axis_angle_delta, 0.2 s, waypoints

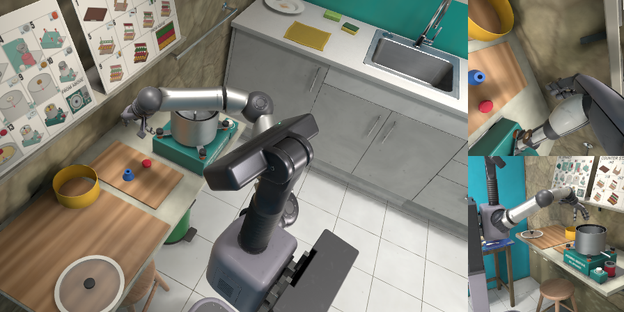R 577 -146 217, -3 -35 -94, 96 25 -13, 81, tips 12 -10 103, 18 89 104, 3 89 105, -10 90 102. Base. Camera -54 388 1020, 31 -60 -74, -79 -60 16

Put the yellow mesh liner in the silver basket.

position: 2.4 6.8 -3.0; rotation: 0.35 -0.02 0.94 1.6; thumb: 0.0 -0.1 0.0; index: 0.0 0.0 0.0; middle: 0.0 0.0 -0.1; ring: 0.0 0.0 0.0
base: 0.0 0.0 0.0
